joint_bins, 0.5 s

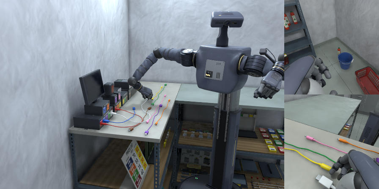R joints 79 104 -121 93 -84 95 49, 81 -600 23, -40 -30 -87, -61 79 0, 18, tips 15 24 124, 16 70 125, 6 44 75, -10 40 66, -21 39 60. L joints 122 107 -97 133 -91 69 -121, 399 359 310, 17 -47 -86, -94 -34 0, 15, tips 17 -26 106, 17 -68 108, 7 -44 74, -10 -40 66, -21 -39 60. Torso joints 768. Base. Camera 1486 763 636, -67 -68 -29, -71 70 0

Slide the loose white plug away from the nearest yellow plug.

126 124 124 124 130 122 127 49 128 128 128 128 128 128 128 128 128 128 128 128 128 128 128 128 128 128 128 128 128 129 40 128 128 128 128 128 128 128 128 128 128 128 128 128 128 128 128 128 128 128
